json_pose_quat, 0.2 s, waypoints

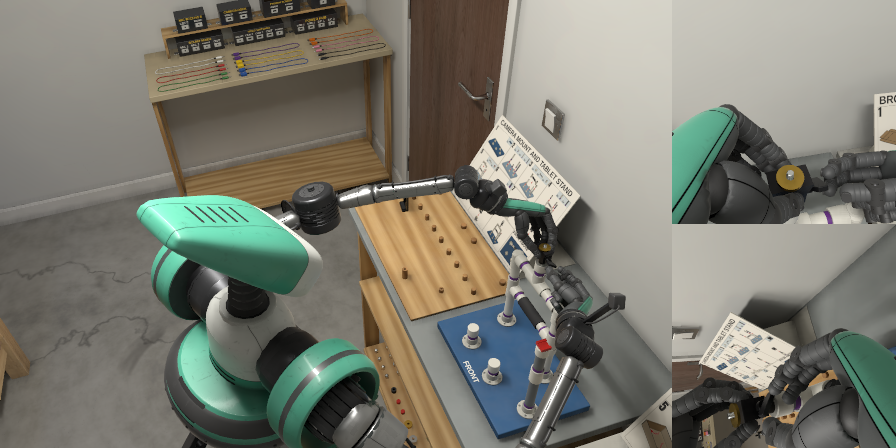R 596 -270 343, 37 93 8, 75 -25 -62, 18, tips 15 30 124, 24 63 125, 6 63 125, -10 40 66, -22 39 59. L 622 -221 359, -14 -64 -76, -93 34 -11, 15, tips 14 -31 124, 16 -61 125, 3 -61 125, -13 -55 121, -28 -57 109. Base. Camera -278 -688 1298, 45 60 -66, 76 -65 -7
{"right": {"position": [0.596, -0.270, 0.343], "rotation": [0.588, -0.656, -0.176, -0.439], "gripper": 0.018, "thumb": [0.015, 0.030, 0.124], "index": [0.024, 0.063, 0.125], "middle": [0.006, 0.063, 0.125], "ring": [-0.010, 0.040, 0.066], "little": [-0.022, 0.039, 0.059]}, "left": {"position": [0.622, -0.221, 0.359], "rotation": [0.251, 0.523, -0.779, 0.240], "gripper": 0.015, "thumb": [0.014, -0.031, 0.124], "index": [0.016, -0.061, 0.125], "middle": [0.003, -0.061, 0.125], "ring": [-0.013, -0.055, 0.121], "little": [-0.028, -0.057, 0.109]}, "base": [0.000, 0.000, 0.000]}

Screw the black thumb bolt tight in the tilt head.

{"right": {"position": [0.597, -0.272, 0.344], "rotation": [0.464, -0.609, -0.338, -0.547]}, "left": {"position": [0.624, -0.221, 0.356], "rotation": [0.250, 0.525, -0.778, 0.239], "gripper": 0.001, "thumb": [0.017, -0.066, 0.109], "index": [0.020, -0.039, 0.115], "middle": [0.004, -0.050, 0.119]}}
